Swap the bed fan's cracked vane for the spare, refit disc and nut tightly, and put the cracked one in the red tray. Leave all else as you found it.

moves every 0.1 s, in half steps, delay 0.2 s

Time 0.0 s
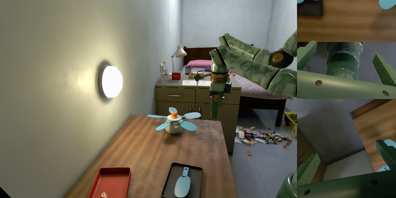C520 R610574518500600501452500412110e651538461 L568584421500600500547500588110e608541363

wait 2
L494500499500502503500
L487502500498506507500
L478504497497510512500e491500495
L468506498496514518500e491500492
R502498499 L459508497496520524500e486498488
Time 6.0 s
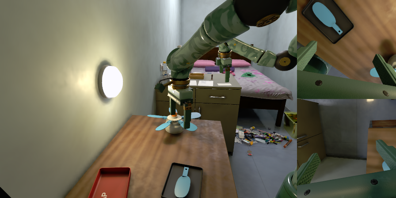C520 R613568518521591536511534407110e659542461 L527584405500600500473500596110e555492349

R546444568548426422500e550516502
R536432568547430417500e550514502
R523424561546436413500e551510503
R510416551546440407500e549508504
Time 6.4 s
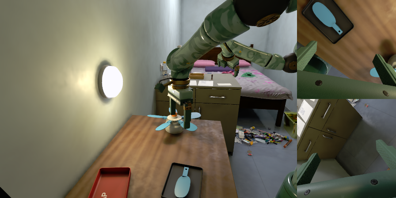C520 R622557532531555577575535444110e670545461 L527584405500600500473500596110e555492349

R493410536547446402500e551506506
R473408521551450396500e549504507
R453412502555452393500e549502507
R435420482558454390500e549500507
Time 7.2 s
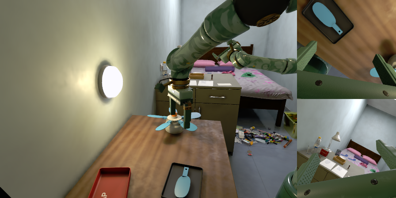C520 R604524532474465590556419484110e689546464 L527584405500600500473500596110e555492349

R370498371599462396500e517486538
R354498322625456404500
R361488291638452426500
R395480293631452460500
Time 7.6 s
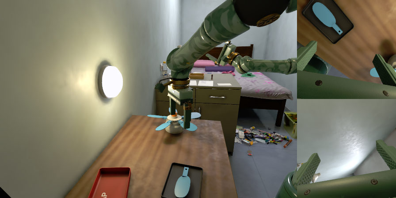C520 R576522504422455543502429429110e691544471 L527584405500600500473500596110e555492349

R434480317616454485500e444438603
R469496341609456496500e445426602
R495520371604460499500e451418592
R514544405601462502500
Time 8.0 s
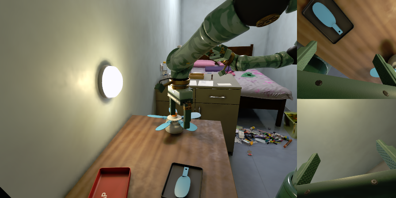C520 R561520467410460484518499402110e681533490 L527584405500600500473500596110e555492348

R528568435599464503500
R533588458601466505500
R532598467600464510500
R527596466591460515500e450446524
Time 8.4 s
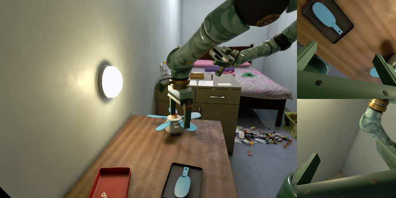C520 R564532448420488441539564434110e674517504 L527584405500600500473500596110e555492349

R519590460579458516500e445466505
R508582453571458515500e437478491
R500574449565458518500e432484482
R496568450560460521500e433490477
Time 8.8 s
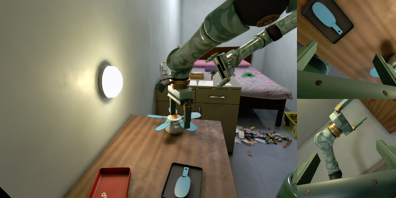C520 R569555439441527424538592504110e663509506 L527584405500600500473500596110e555492349

R494564454556460522500e435490472
R490558462554462523500e437490468
R486552470554462523500e441488467
R483548478551464523500e443486466
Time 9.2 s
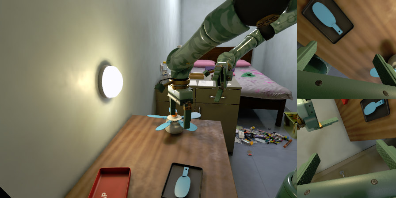C520 R568567430455548425518587545110e649508500 L527584405500600500473500596110e555492349

R479542483549466523500e448486467
R476534489547468524500e451486467
R475528494544470524500e457484468
R473522498541472523500e461484470
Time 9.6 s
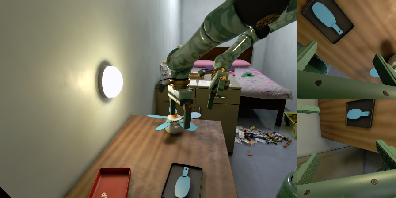C520 R564577426463567436488565575110e638506493 L527584405500600500473500596110e555492349

R472516500537474521500e464484470
R470512501536476520500e468486472
R468506502533478520500e472486474
R473504501529482518500e476488476
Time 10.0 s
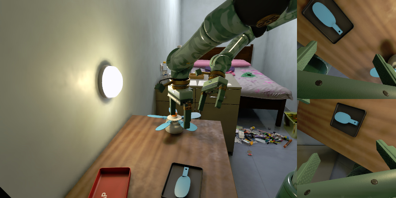C520 R558582425463578450463537585110e631502486 L527584405500600500473500596110e555492349

R476500501525484516500
R477498500522486515500
R480498501518488514500
R483496501513490510500
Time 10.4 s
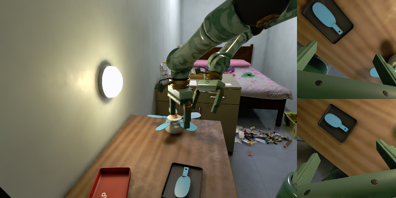C520 R552583426459582461448513584110e626500482 L527584405500600500473500596110e555492349

R487498500511492507500
R493498501507494505500
R497498500504498502500
hold
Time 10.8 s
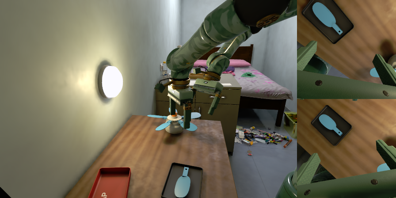C520 R549582426455583466441501581110e624499479 L527584405500600500473500596110e555492349

hold
hold
B502499496
B505496488
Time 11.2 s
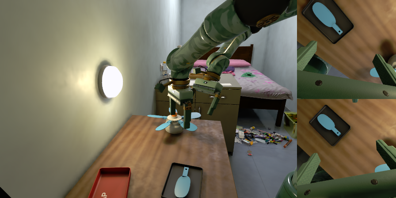C520 R548582426455583467441500581110e624498479 L527584405500600500473500596110e555492349

B509492478
B514489468
B518486459
R500500503 B520483453
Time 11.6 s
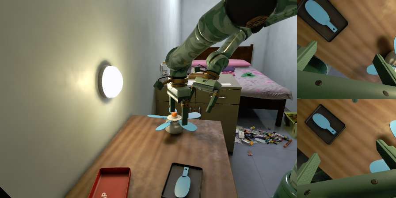C520 R549582436453583470446500584110e627498486 L527584417500600500479500598110e551492359

B521481448
B522481446
L503498500 B523481446
B522482450
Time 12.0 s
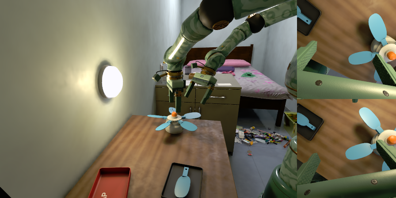C520 R555582468449583478461500592110e639498501 L530584452500600500496500600110e545492387

B519484455
B516486462
B512489471
B508493481
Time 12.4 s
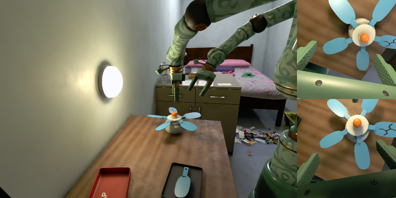C520 R563582491447583484473501596110e651498513 L536584479500600499509501600110e542492414

B504497491
hold
hold
hold
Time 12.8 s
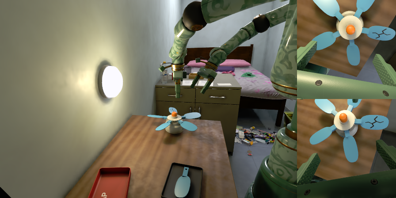C520 R565582495446583486475500597110e655498516 L537584483500600500511500599110e543492421

hold
hold
hold
hold
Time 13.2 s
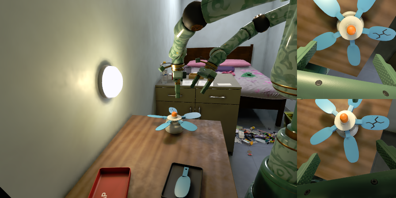C520 R565582495446583486475500597110e654498516 L537584483500600500511500599110e542492421

hold
hold
hold
Re501502504 Le496502498
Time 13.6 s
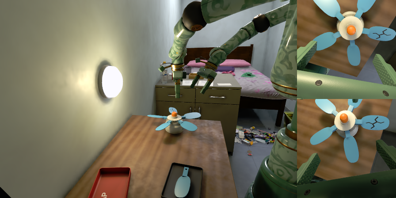C520 R565582495446583486475500597110e654498516 L537584483500600500511500599110e542492421

hold
R502498499e502504506 Le495504497
R500496500e501504507 L500496500e493504495
Re502506509 L502498499e492506496
